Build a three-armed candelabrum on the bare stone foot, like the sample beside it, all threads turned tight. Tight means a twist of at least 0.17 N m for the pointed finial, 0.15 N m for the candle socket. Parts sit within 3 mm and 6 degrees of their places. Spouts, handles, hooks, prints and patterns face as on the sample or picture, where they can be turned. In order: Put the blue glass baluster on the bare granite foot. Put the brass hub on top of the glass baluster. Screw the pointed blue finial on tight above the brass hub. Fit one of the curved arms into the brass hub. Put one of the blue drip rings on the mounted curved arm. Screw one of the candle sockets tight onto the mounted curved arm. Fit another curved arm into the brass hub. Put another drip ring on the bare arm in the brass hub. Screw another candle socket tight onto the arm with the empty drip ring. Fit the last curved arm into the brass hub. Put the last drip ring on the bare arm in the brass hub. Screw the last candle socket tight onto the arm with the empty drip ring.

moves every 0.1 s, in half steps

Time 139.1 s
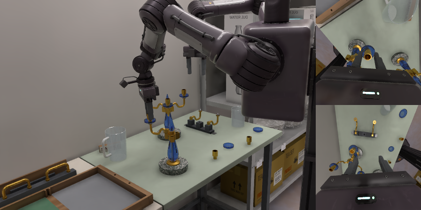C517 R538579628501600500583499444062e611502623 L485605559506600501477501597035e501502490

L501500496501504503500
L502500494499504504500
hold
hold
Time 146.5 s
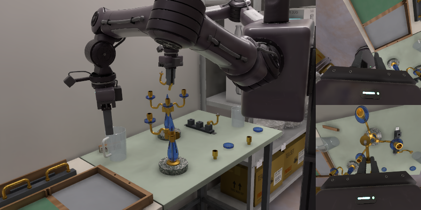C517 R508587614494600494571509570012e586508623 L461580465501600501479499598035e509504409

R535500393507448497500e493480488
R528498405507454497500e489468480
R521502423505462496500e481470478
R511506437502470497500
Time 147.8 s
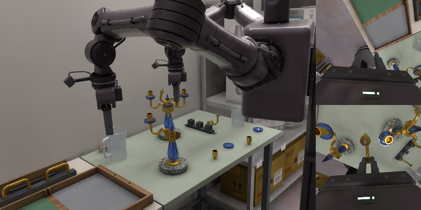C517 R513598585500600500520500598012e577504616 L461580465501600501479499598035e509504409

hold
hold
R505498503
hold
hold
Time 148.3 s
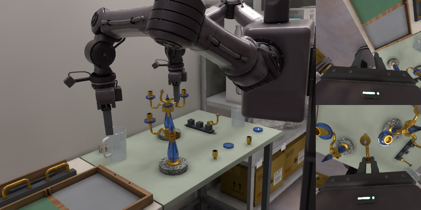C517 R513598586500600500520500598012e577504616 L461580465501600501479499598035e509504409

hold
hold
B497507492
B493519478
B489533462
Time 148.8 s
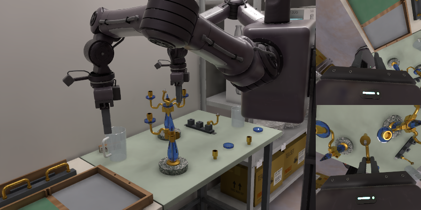C517 R517598585500600499524501597012e580504613 L459580467501600500484500599035e506504408

B486543451
B484550444
B483553440
B484553440
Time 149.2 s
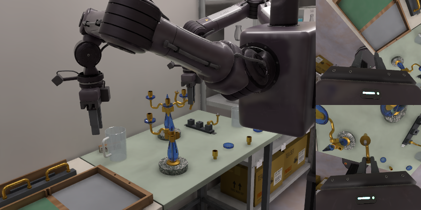C517 R529597573500600500541500591012e596504592 L451580467501600501502499600035e488504403

B486548445
B488539455
B491528467
B495515481
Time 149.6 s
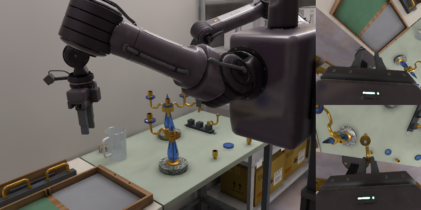C517 R535598565500600500552500585012e606504573 L445580470501600501514499599035e472503401

hold
R505500503500500500500
hold
hold
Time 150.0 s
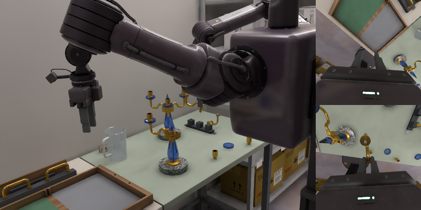C517 R537598566500600500553500585012e607504572 L446580471501600500515500599035e472503402

hold
hold
hold
hold
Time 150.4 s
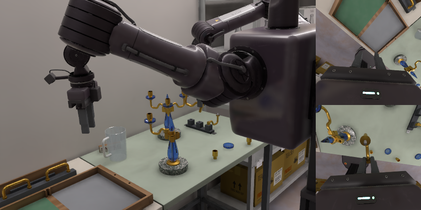C517 R536598565500600500553500585012e607504572 L446580470501600501515499599035e472504401

hold
R494496492502488500500
R484490484504474501500
R472484472506458500500
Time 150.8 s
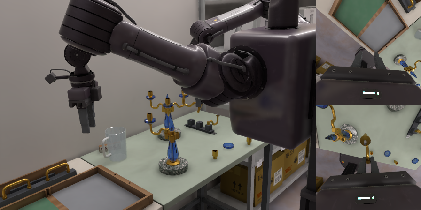C517 R533597563500600502540498592012e604503571 L446580471501600500515500599035e471504401

R462482464506444500500
R454480460507436498500
R452480459509432498500
R451478457509430498500e440472458
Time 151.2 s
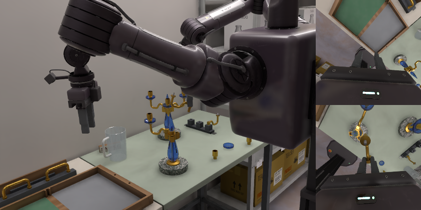C517 R523593554500600508490492599012e593498565 L446580470501600500515499599035e472504401

R451478457509432496500e440470452
R453480457510432494500e440476450
R453484457508430492500e443480449
R454494460508430492500e443486447
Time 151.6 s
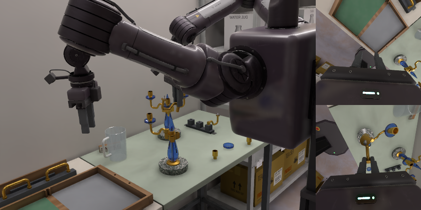C517 R511589544500599515440488579012e580491554 L446580470501600500515499599035e471503401

R458504463508432492500
R471522474509432490500
R485542486509432488500
R495554495509434488500
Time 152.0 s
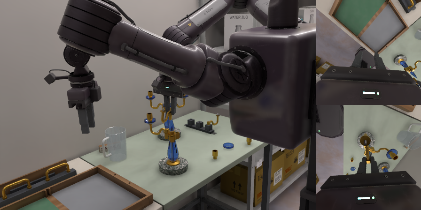C517 R505596539499598522408491537012e570491545 L446580470501600500515499599035e471503401

R500556500507438487500
R502550500507448489500
R504540501506458491500
R504526499504472493500
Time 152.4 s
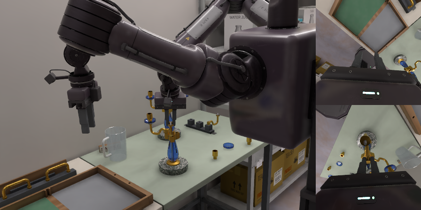C517 R505607540498596526400498500012e564494541 L446580470501600500515499599035e471503401

R502516499501482496500
R504506501500492498500e493512502
R504500501
R502498500500500500500
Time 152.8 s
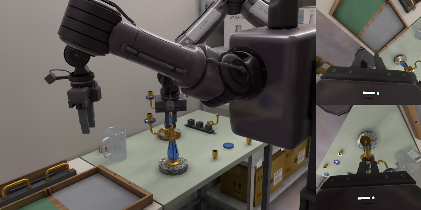C517 R505609540498596527400500495012e563495541 L446580470501600500515499599035e472504401

hold
R504498499
R506500500500502500500
R508504502500504500500
R509508504500504502500
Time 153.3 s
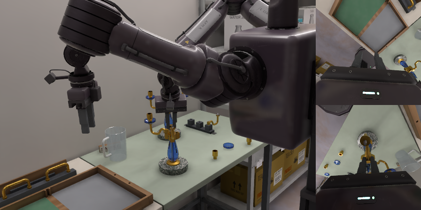C517 R505609540499596527400500495012e563496541 L446580470501600500515499599035e472503401

R507508504500504502500
R506506501
R504506501
R502508500
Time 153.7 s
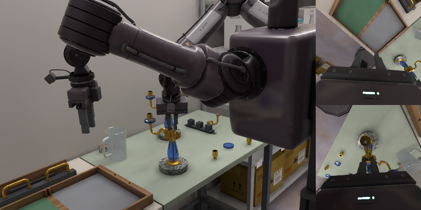C517 R506611540499596527400499497012e563497542 L446580470501600501515499599035e472503401

R503510503e492518508
R505512503e492524515
R505510503e493522513
R505508503
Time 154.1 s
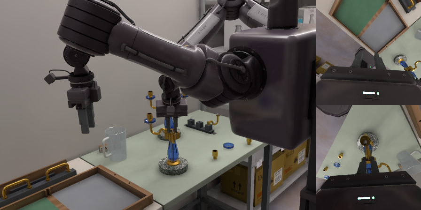C517 R506614540499596526400499497012e562500544 L445580470501600500514499599035e471503401

R505508503
R505508503
R505508503
R505508505
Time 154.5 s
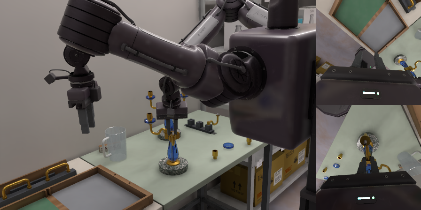C517 R506616540498596526400499497012e561502545 L446580470501600501515499599035e471503401

R505508505
R504498501500500500500
R505498503
hold
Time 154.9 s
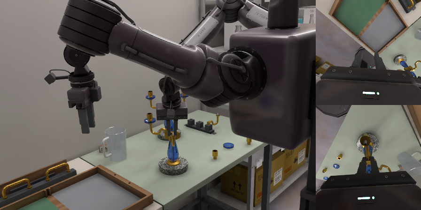C517 R506616540498597526400499497012e561502545 L446580470501600500515499599035e471503401

hold
hold
hold
R505498503502500499540
R505498505502502499540
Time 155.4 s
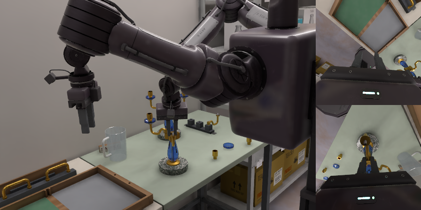C517 R506616540498597526400499497012e561502545 L446580470501600500515499599035e471503401

R505498505502502499540
R505498505502500499540
R504500499500500500540
R504498499500500500529
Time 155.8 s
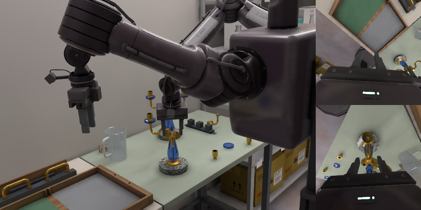C517 R506616541499596527400500498052e561502544 L446580471501600500515499599035e471503401

R502498499
hold
hold
hold
hold
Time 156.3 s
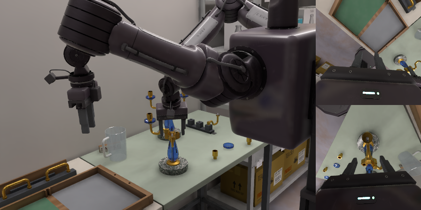C517 R506616540499596527400500498069e561502544 L446580470501600501515499599035e471503401

R504486501
R504468501
R503454513498504501500
R504448532497510503500
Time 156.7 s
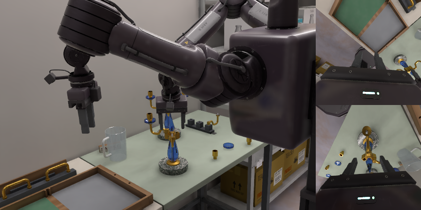C517 R506609543499597526400499500069e564499545 L446580470501600501515499599035e472503401

R508450551495514505500
R513458565493518504500
R520478569495520505500
R529504565495520503500e533520548
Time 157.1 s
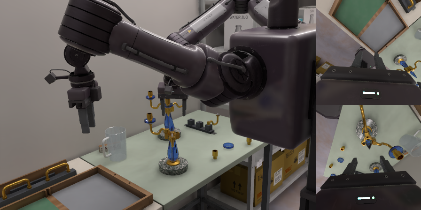C517 R509602557499598522401496514069e573495552 L446580471501600500515499599035e471503401

R546530565493520504500e541544566
R561552569493524504500e555562578
R579562565493528504500e567572579
R590564553491528504500
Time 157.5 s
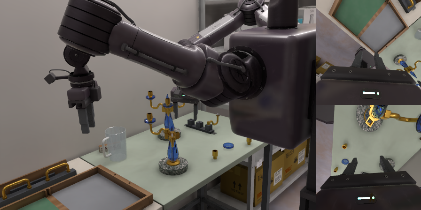C517 R523614571500599516406495533069e586507568 L446580471501600500515499599035e472503401

R596564538491528504500e580556551
R598562527493528504500e588564545
R601560523493528502500e596566536
R603560524491528502500e597570526
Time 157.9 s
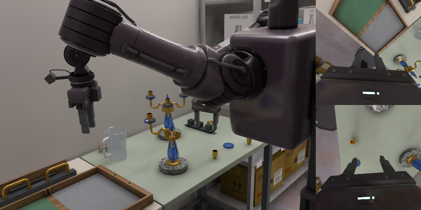C517 R542626577500599510414495551069e607521578 L446580470501600501515499599035e472504401

R599560525491528502500e601572515
R595558526491526502500e592560502
R581550524494522500500e565540496
R562540524496518501500
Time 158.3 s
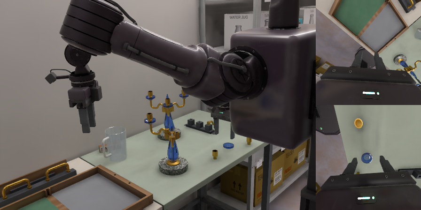C517 R563639583500600504426498567069e627533579 L446580471501600500515499599035e472504401

R547530520496514499500
R532520512496510499500
R517510506
R506502501500502500500
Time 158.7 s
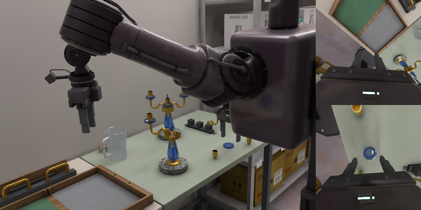C517 R570645586501600501431500573069e632536578 L446580471501600500515499599035e472504401

R500498498
hold
hold
hold
R494512499500498502500
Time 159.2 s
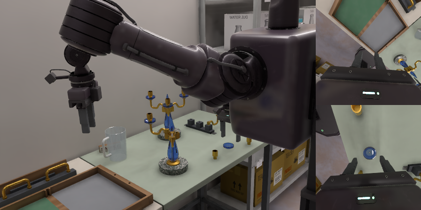C517 R570645586501600501432500573069e632536578 L446580471501600500515499599035e472504401

R488524499
R490532498
R494534499500500502500
R500528500
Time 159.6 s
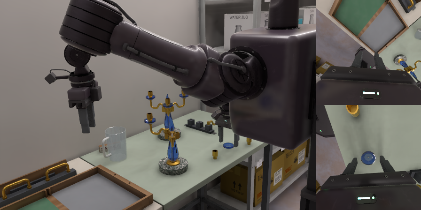C517 R568651586500600500431500572069e628538579 L446580471501600500515499599035e472504401

R500520498
R500510498500500500500
hold
hold
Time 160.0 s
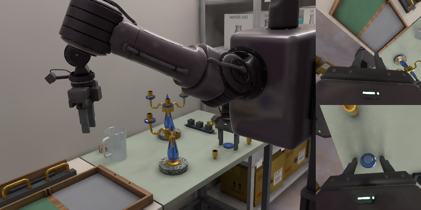C517 R568654586500600500431500572069e627540579 L446580471501600500515499599035e472504401

R502498499500500500475
hold
hold
hold
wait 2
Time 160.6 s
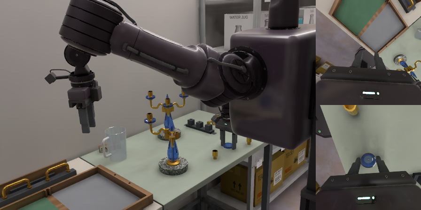C517 R568654586500600500431500572047e627540579 L446580471501600500515499599035e472504401

R500496500500500500495
R500480498
R496462493500502500500
R481452477500508500500
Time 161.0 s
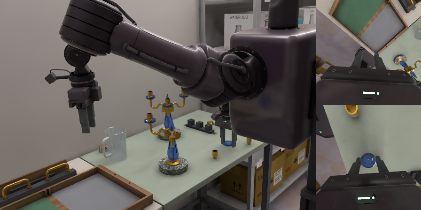C517 R567650586500600500432500573046e628538579 L446580471501600500515500599035e472504401

R461448457502516500500
R447442441502522500500
R435436432500524500500
R432434427500526500500
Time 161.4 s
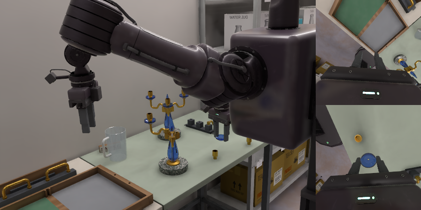C517 R558639576499600501442499581046e622535580 L446580471501600500515500599035e472504401

R432434427500528500500
R432434425500528500500e420470497
R434434426502526500500e412442488
R434434428502526500500e412434480
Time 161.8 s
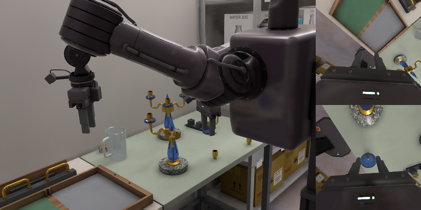C517 R542625560500600502459498591046e605527579 L446580471501600500515500599035e472504401

R434434428500528500500e415434470
R434434428500528502500e416428456
R435436430501526502500e425440454
R440442435500526502500e432454452
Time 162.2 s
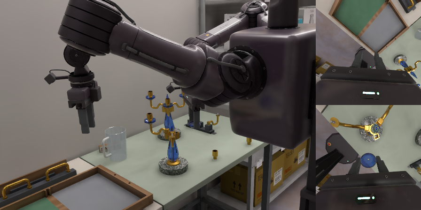C517 R525608542500600503482497598046e587512571 L446580470501600500515499599035e471504401

R447452441500524500500e440460452
R451468447500520500500e443478457
R453484449500516502500e446496462
R454496451501516502500
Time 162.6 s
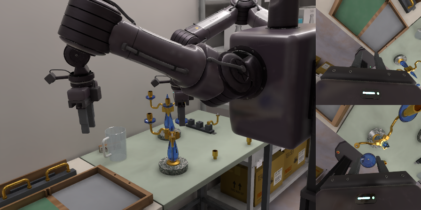C517 R514601530500600503496497600046e574506561 L446580470501600500515499599035e471503401

R460504455501516502500
R475512469500512502500
R489516485500508502500
R499510496
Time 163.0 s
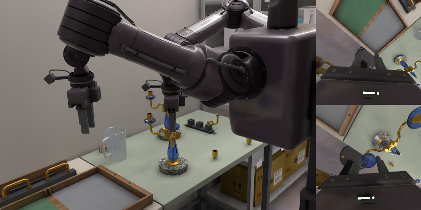C517 R506603522500600504507496600046e566509556 L445580470501600501515499599035e472503401

hold
R504498501500500500500
hold
R502500499
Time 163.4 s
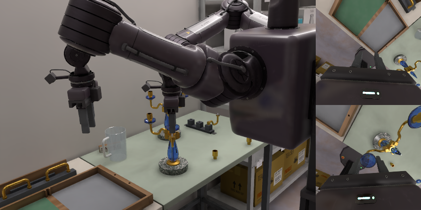C517 R506604522500600504508496600046e566509556 L446580470501600500515499599035e472503401

R500504498
R500506500
R500508500
R500508498
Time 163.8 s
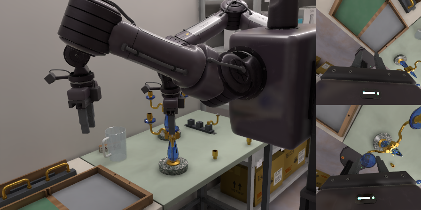C517 R506605522500600504508496600046e565510556 L446580470501600501515499599035e472503401

R500508498
R502508500
R502508500
R502508500
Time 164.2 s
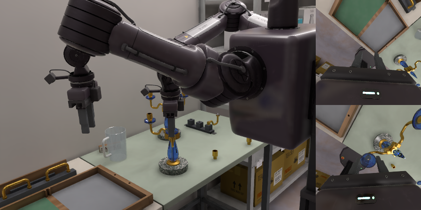C517 R505607521500600504508496600046e565511555 L446580470501600500515499599035e472503401

R504510501
R504510501
R504508501
R504508501
